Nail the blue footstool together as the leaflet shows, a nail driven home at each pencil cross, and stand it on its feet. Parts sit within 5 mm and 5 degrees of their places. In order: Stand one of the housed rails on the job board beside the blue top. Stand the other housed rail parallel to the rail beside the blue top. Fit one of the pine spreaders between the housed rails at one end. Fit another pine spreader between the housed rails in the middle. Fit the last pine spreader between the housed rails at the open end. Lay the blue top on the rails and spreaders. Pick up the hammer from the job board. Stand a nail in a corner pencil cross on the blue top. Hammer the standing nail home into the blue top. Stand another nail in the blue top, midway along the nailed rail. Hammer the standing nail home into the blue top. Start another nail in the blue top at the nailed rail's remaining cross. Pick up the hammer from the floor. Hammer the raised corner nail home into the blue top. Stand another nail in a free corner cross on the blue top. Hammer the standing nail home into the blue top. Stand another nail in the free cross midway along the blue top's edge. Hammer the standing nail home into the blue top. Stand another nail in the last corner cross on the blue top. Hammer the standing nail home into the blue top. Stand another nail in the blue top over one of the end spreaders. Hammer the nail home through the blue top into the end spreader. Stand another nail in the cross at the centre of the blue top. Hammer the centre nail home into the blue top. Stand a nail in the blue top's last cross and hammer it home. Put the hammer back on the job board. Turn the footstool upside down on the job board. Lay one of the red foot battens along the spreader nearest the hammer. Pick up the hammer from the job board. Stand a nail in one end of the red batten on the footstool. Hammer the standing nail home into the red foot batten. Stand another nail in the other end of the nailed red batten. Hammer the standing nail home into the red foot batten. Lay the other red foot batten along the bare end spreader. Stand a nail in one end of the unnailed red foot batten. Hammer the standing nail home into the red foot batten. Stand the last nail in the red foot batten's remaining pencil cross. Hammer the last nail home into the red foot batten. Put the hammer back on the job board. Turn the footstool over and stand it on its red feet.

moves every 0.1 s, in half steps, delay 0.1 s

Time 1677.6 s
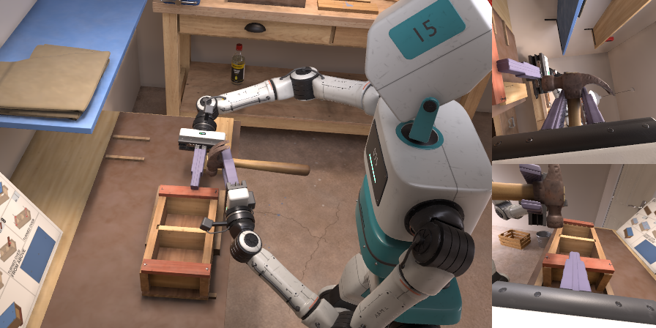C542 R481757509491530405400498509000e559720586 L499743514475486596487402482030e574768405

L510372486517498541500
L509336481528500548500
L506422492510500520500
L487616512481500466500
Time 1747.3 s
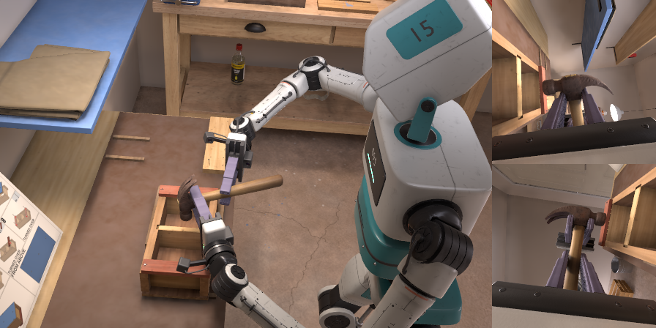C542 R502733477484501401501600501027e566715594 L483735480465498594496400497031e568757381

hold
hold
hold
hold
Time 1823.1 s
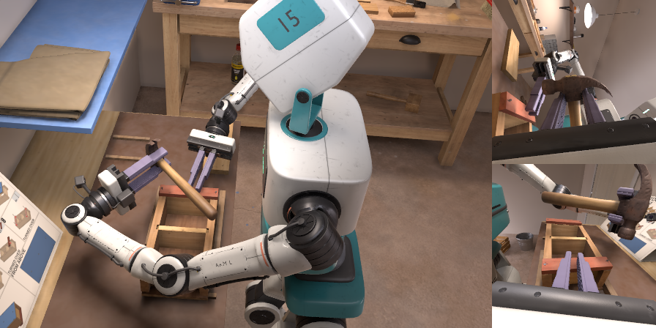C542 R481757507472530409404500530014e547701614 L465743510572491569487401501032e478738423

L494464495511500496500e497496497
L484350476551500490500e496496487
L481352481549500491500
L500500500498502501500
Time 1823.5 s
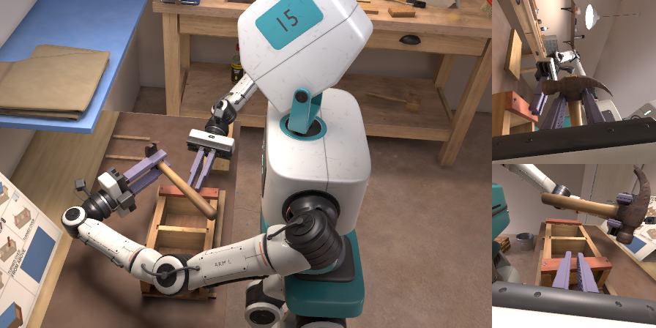C542 R480757508472530409404500529014e547701614 L463726508572475565483403481032e478737423

L515682527438500509500
L514694525436500510500
L494464494513500496500e498498494
L482348476551500490500e496498487
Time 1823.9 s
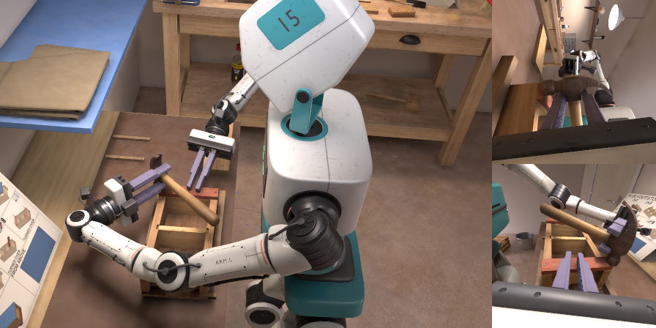C542 R481757507472530409404500529014e547701614 L465744510572491569487401501032e478738424

L481350479549500491500
L501500497498500501500
L515682527442500508500
L512694525437500507500
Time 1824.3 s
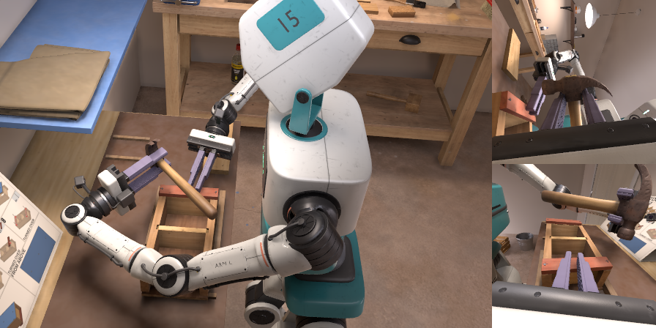C542 R480757507472530409404500530014e547701614 L465743510572491569487401501032e478738423

L494464495513500496500e499496496
L483348474550500492500e495494483
L481350479549500491500
L499500498500500500500
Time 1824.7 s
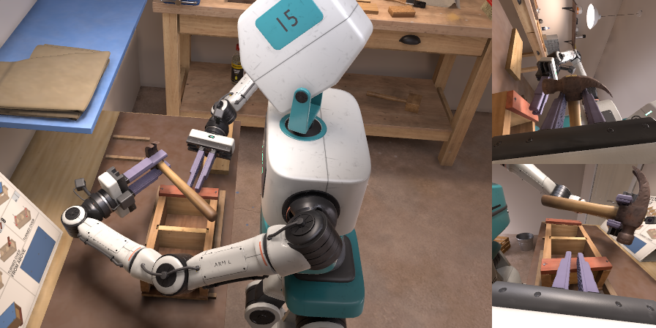C542 R480757507472530409404500530014e547701614 L463726508572476565484403482032e477737423

L513680527442500508500
L512694525437500507500
L494464495511500496500e498498492
L486348475549500491500e496498482
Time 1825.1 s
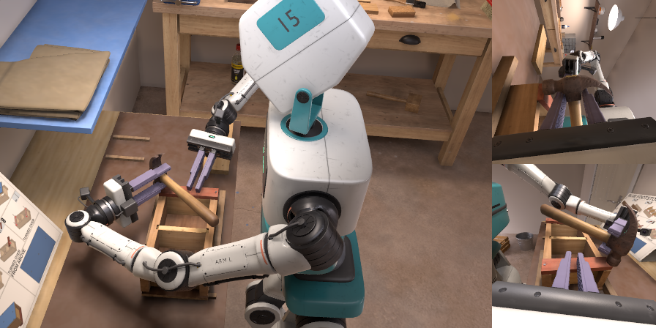C542 R481757507472530409404500529014e547701614 L465744510572492569487401502032e478738424

L483350478549500491500
L499498498500500500500
L513680527442500508500
L512694525437500507500
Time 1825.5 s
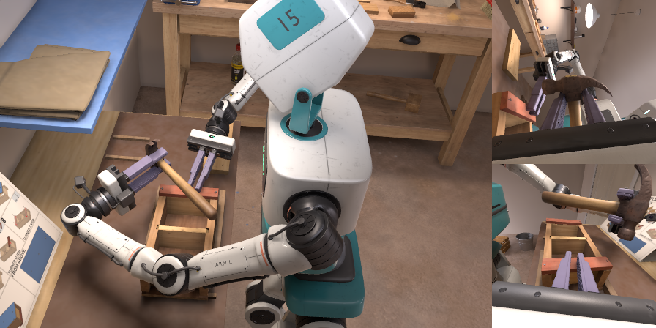C542 R481757507472530409404500530014e547701614 L465743510572492569487401502032e478738424

L494464495513500496500e500500494
L488362475544500499500e495498470
L493396479521500514500
L512506490479500528500
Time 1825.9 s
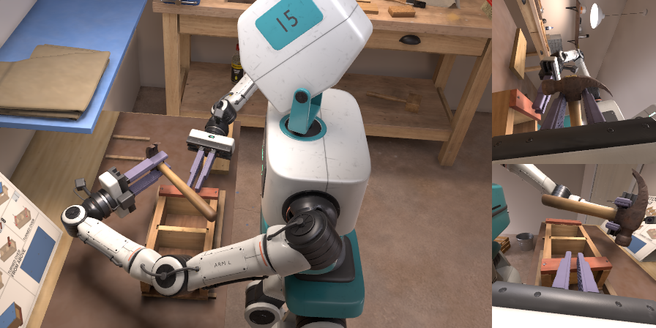C542 R480757508472530409404500530014e547701614 L464730508573488567492401491032e477736420

L508532498480498517500
hold
hold
hold
hold
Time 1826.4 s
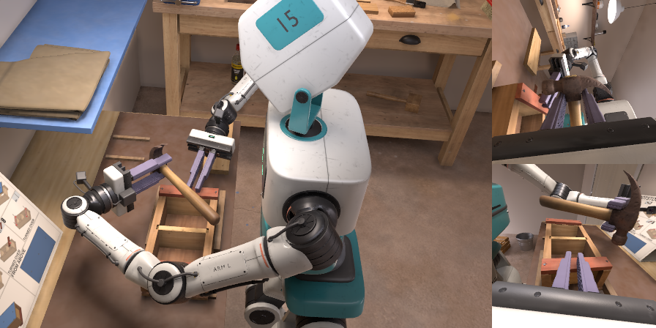C542 R480757508472530409404500530014e547701614 L466734507573500569500400500032e476736416

hold
L498496501
hold
hold
hold
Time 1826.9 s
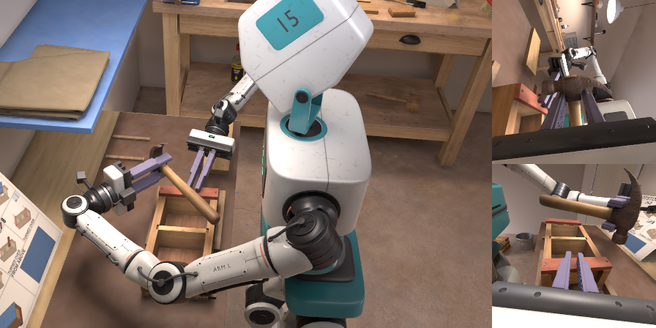C542 R480757508472530409404500530014e547701614 L466734507573500569500400500032e476736416

hold
L499500503e492486494
Le488476487
Le488476487
hold
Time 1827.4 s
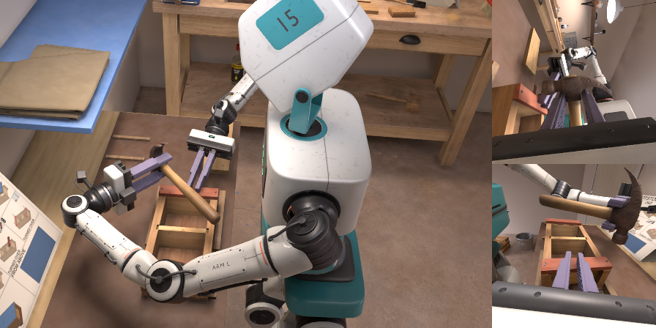C542 R480757508472530409404500530014e547701614 L466734508573500568500400500032e474732414

hold
hold
L492466501525502488500
L487438498547502477500e521540554
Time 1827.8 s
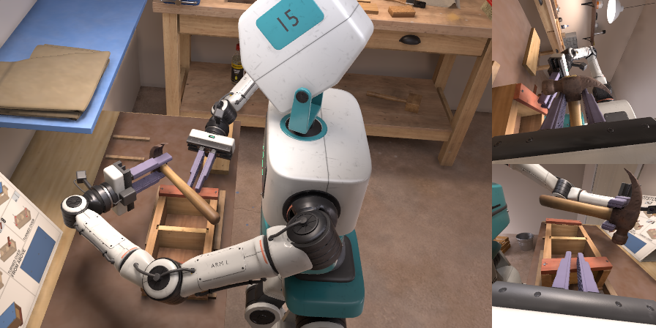C542 R480757507472530409404500530014e547701614 L466733508573498568499400498032e475733416

L489456499534502481500e520534544
L497508503504500492500
L511642522454500506500
L518732530424500512500e507506515
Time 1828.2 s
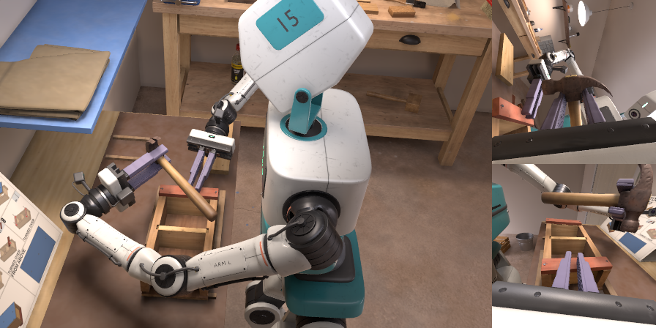C542 R480757508472530409404500530014e547701614 L465730508572482566490402484032e477737421

L502548508485500500500e502502499
L485362478546500492500e498498486
L480340477555500489500
L495444491516500499500
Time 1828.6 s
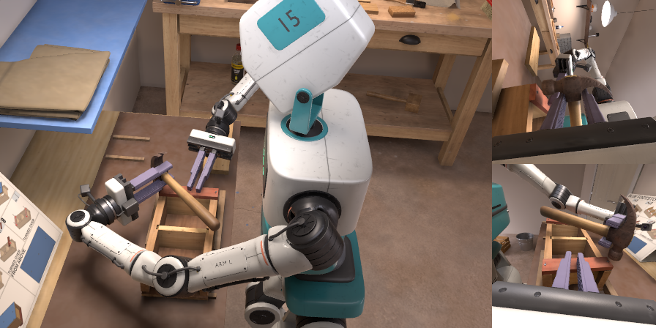C542 R480757508472529409404500529014e547701614 L464729508572479566489402481033e477737421

L510634520454500506500
L516728531423500510500e502502514
L501546504485500500500
L483362478542500495500
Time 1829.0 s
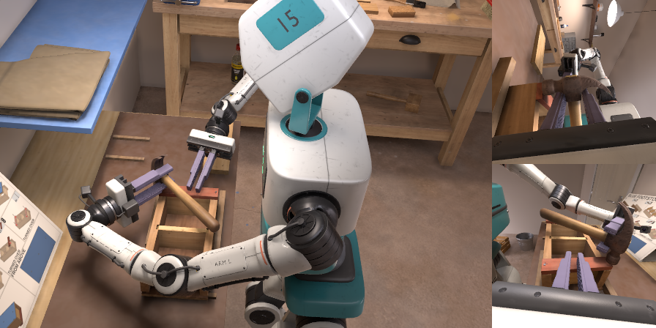C542 R481757507472530409405500530014e547701614 L467747511572495569492400502035e478738422

L478338476553500489500e494496494
L495444491516502499500
L510632518456500506500
L516726531425500509500e505504515
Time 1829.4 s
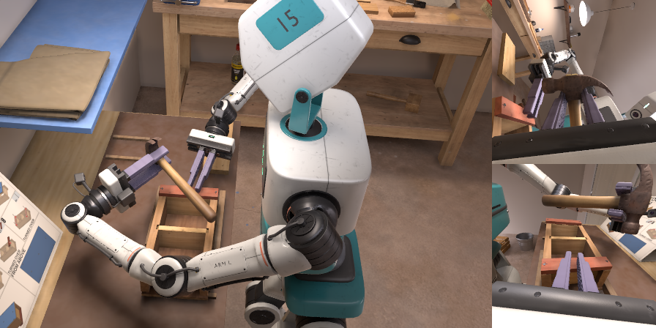C542 R481757507472530409404500530014e547701614 L465731508573483566490402485031e477737422

L502546506487500500500e501502497
L485370480539498498500e495496478
L485372480527500504500
L501476489479502521500
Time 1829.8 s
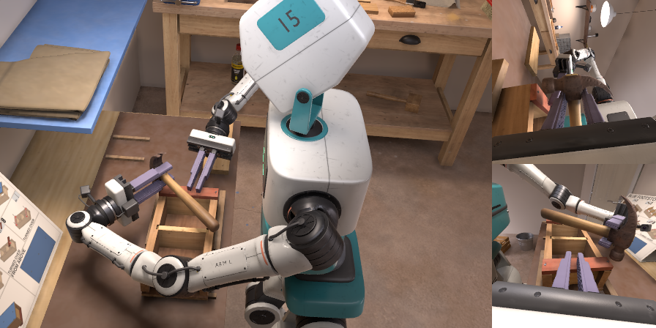C542 R480757508472530409404500530014e547701614 L464730508572482567490402484031e477736419

L505532496471500515500
hold
hold
L499498503500500500500
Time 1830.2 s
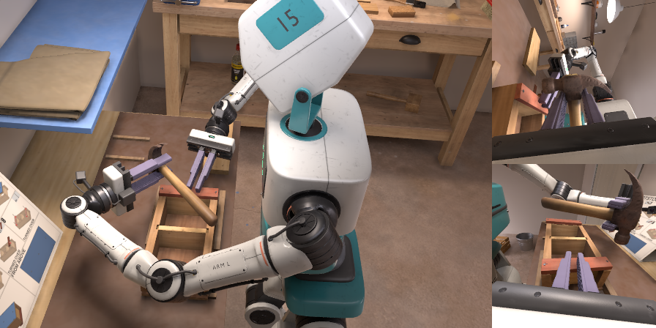C542 R480757507472530409404500529014e547701614 L466734507573500568500400500031e476734416

hold
R495532506 L496498499500498500500
R497516505508502498500 L491496486500490500500
R499498503504500499500 L489494472501482497500
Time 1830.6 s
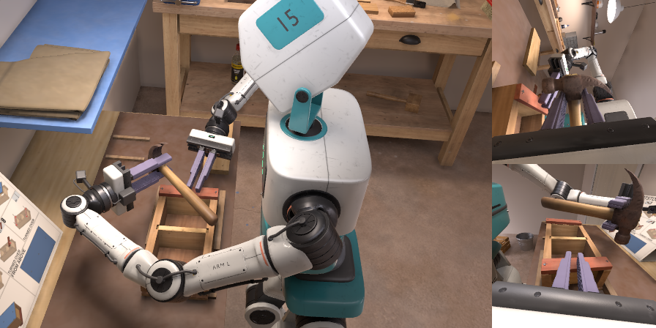C542 R480757508472530409405500530014e548701614 L465734507572500569500400500031e476735413

R501480504502500499500 L486490456501474497500
R507464510500498500500 L482484445502468499500
R515466535 L483484438500464500500
R518472557 L483486438500464500500e551510396
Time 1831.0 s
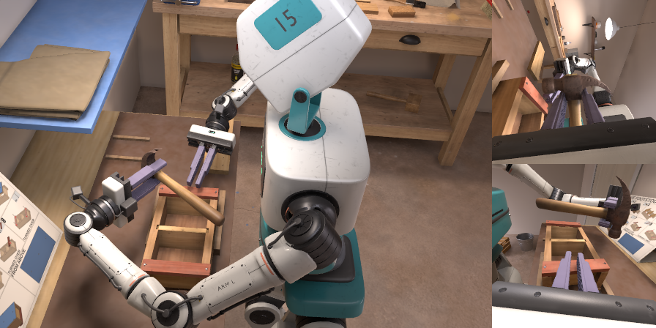C542 R481752510472530409404500529014e556700614 L462732497555500583500400500031e484741391

R519478559e567490491 L481486439502466499500e553502403
R515482548498500501500 L480484437502466499500
R508492527 L480486437500464500500
L480486437500464500500
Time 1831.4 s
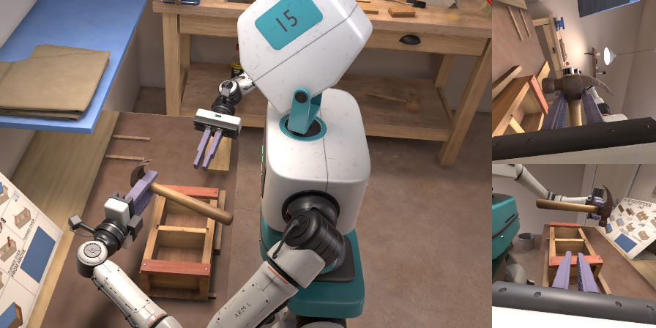C542 R485748522472530409404500530014e567699612 L457729484530500595500400500031e497740371

R500500500 L480486437500464500500
L478486436500466500500
L478488438500468500500
L479492440496470501500
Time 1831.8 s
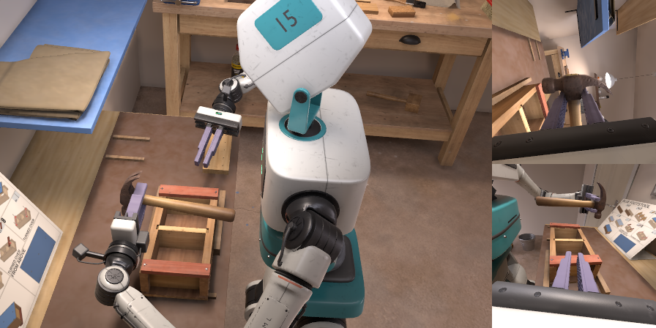C542 R485747522472529409404500529014e567699612 L452726470502501600499400501031e512736356

L482504451488478502500
L484514463477488501500
L483522474471498501500
L482528476465502501500
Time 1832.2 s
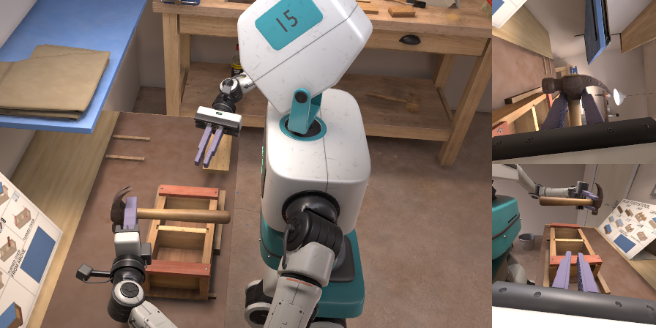C542 R485748522472529409404500529014e567699612 L448728460488513598500401513031e516727350

L482532476464502499500
L484532476464502499500e473464500
L484530476463502501500
L484528476463502501500
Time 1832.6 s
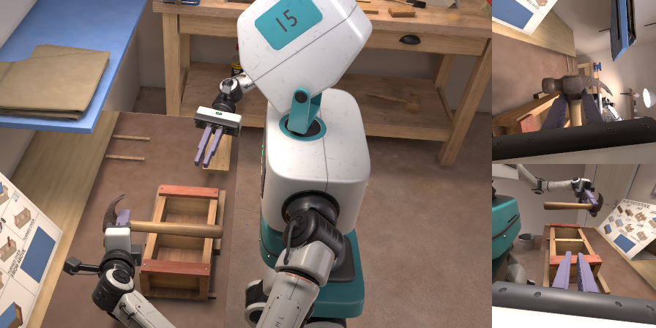C542 R485748522472529409404500529014e567699612 L445735455491540591500408540031e510720350

L484530476464504499500
L485530473464504499500
L483528472463502501500
L485526473463502501500
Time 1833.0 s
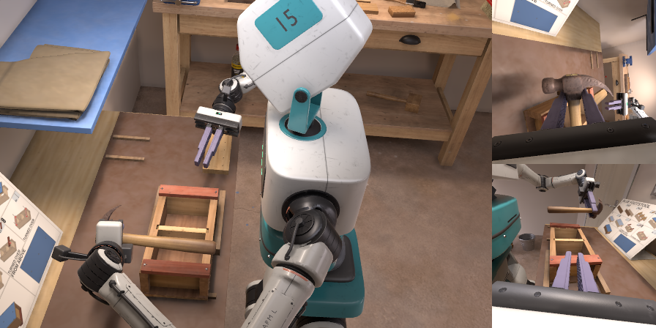C542 R485748522472530409404500529014e567699612 L441742449493564577500423564031e503716353

L485526473464504499500
L485526471464504499500
L483528472465502501500
L485528471463502501500
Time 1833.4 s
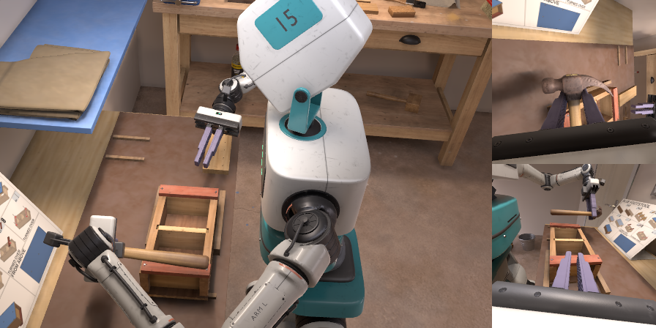C542 R485748522472530409404500529014e567699612 L438748443495583556502444583031e495713358

L485528471463504501500
L484528469465504501500
L484528469464502499500
L484528469464502499500
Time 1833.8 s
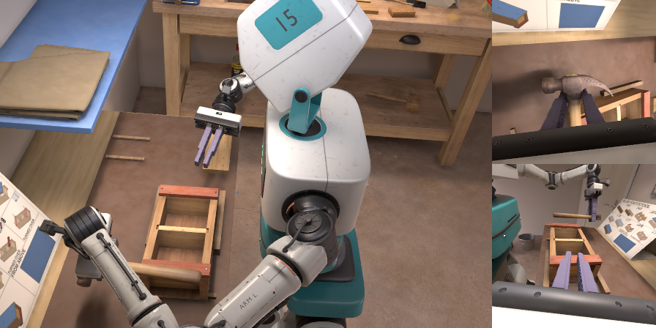C542 R485748522472530409404500529014e567699612 L434755436496595531504469595031e487710365

L485536473466504500500
L489548478473504500500e482500523
L494572487485502500500e495514510
L497588497494500502500
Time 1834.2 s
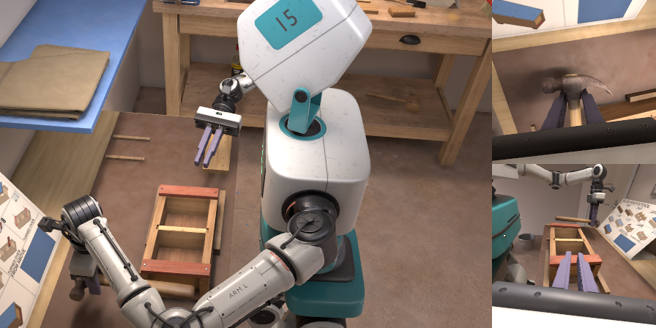C542 R485748522472530409404500529014e567699612 L431765431497600509506491599031e483711370

L502582499
L502560499
L500532500
hold
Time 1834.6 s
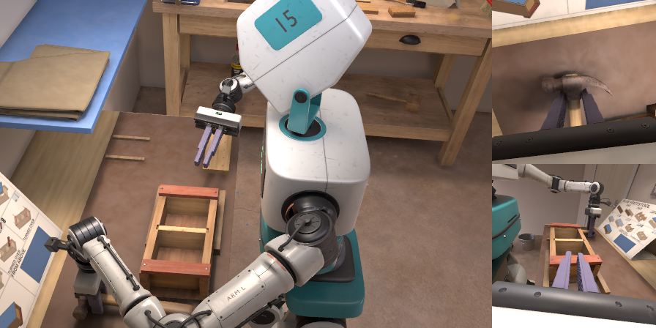C542 R485748522472530409404500529014e567699612 L431782431497600507506493600031e484717370

hold
hold
L502496499
L504494499501500497500
L506490498501500496500
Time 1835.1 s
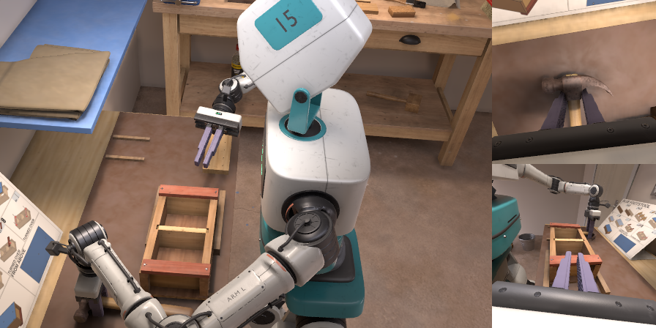C542 R485748522472529409404500529014e567699612 L431782431497600508506492599031e484717370

hold
L503498501
L503502501500500500523
hold
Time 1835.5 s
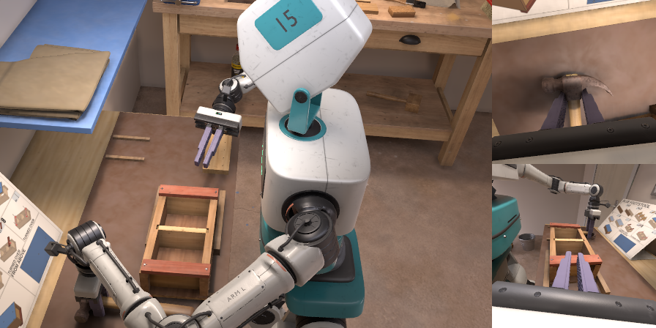C542 R485748522472529409404500529014e567699612 L432782431498600508506492600031e484717370

hold
hold
hold
hold
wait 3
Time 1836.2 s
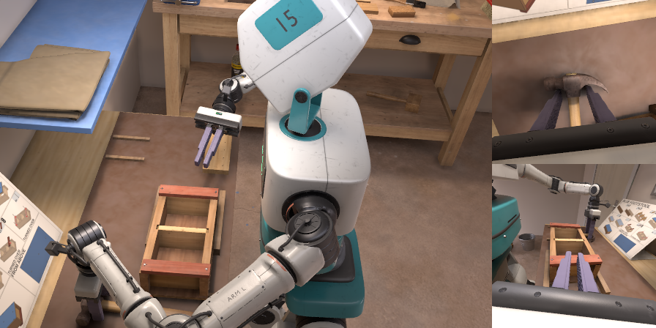C542 R485748522472529409404500529014e567699612 L432782431498600508506492599054e484717370

hold
L501502497
hold
L502500499
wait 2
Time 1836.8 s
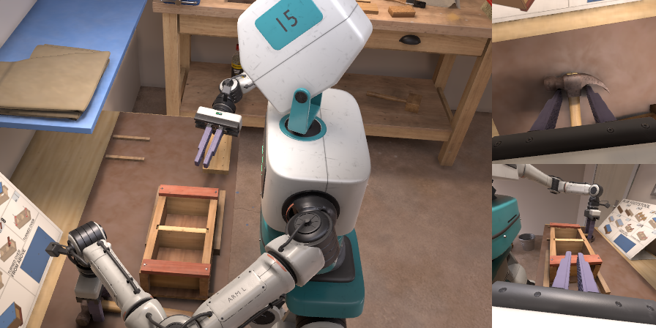C542 R485748522472529409404500529014e567699612 L432782430498600508506492599054e485717370

L500474500
L500444500
L502422499501502502500
L506416500503506503500
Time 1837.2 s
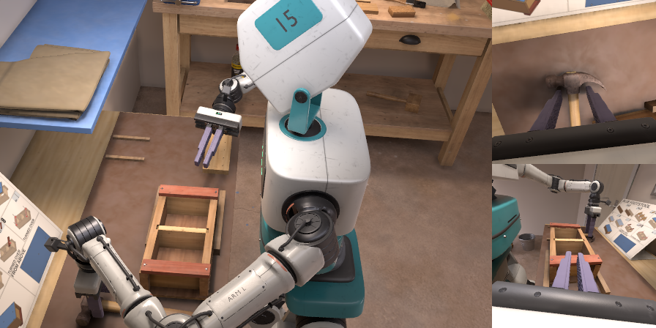C542 R485748522472529409404500529014e567699612 L432774430498600508506492599054e484713369

L519430500509514508500
L532452502514522512500e534480456
L538466501517526515500e545488450
L539468502518528517500
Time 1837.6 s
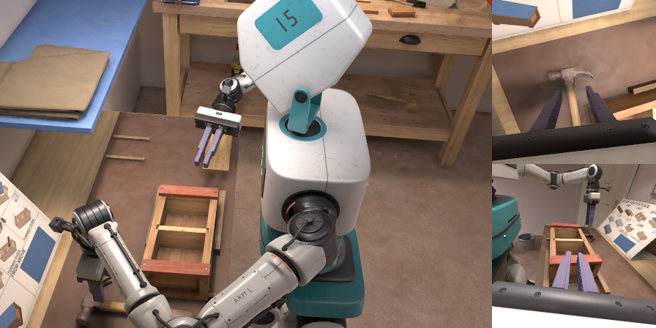C542 R485748522472529409404500529014e567699612 L437761431492598516519486597054e491709361

L539470502518528517500
L539470502518528517500
L539472502518528517500
L541478504520528517500
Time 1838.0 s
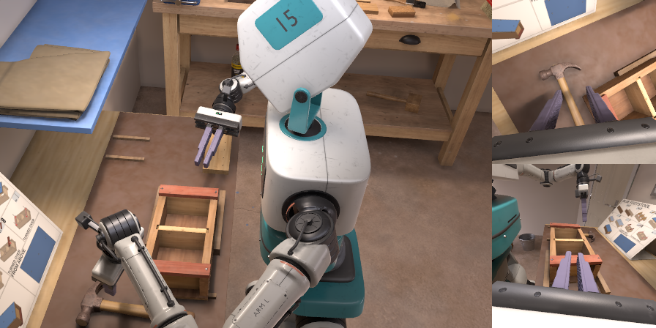C542 R485748522472529409404500529014e567699612 L446754431483593532542477588054e504708351

L543486503520528517500
L542492501518528517500
L542494501518528517500
L543496503518528517497
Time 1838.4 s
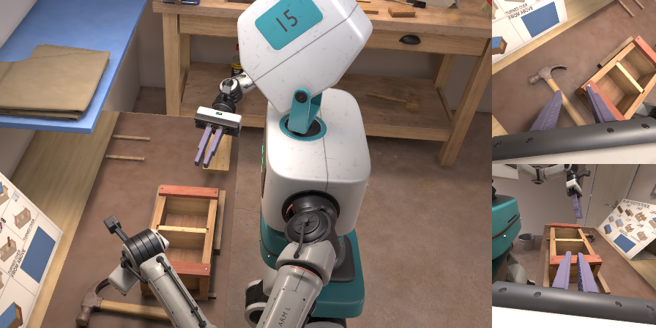C542 R485748522472529409404500529014e567699612 L455751432479585548563473573054e520705343

L543496503518526517500
L545496503520528517500
L545496503518528517493
L544498501518528517493
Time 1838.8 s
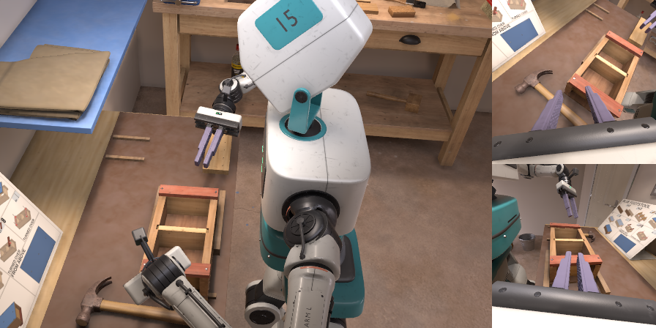C542 R485748522472529409404500529014e567699612 L464750432480574564580474555046e535698339

L544504501518530517500
L544510501518528517500
L544520501519528519500
L544530501519528519500
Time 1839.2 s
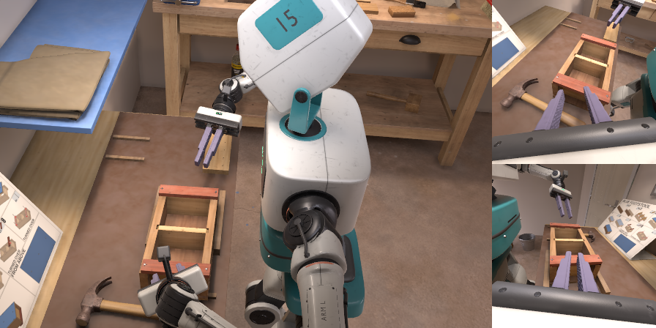C542 R485748522472529409404500529014e567699612 L474751432486563577592479534044e544692339

L544536501519528519500
L544538501519528519500
L546536500517528520500
L544534499516528518500
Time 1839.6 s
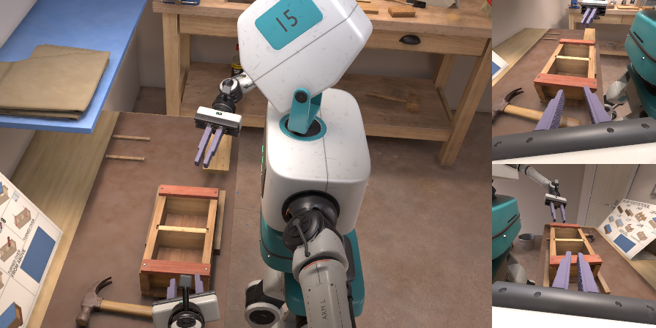C542 R485748522472529409404500529014e567699612 L484759433495549587599490512044e545693339

L537530499513524515500
L529524499510518512500
L516512499506510506500
hold
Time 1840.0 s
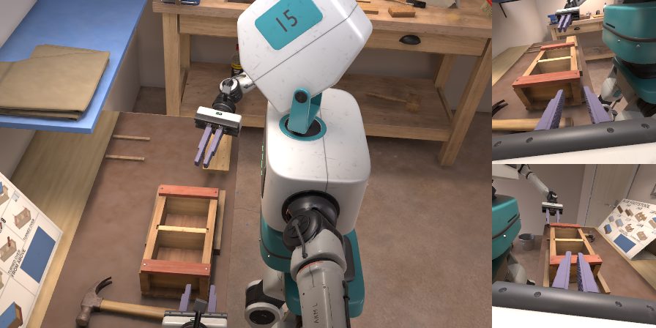C542 R485748522472529409404500529014e567699612 L491765432504541591600500496044e542696338

hold
hold
hold
R502500499
R503500497502496499500
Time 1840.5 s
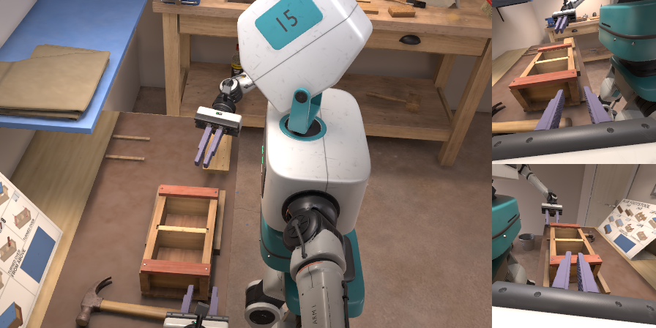C542 R485748522472529409404500529014e567699612 L491765432505540591600500495044e542696338

R505500494502494499500
R506500492504492501500
R510500491504490501500e483492505
R513500488504488499500e477488505 Le499496503
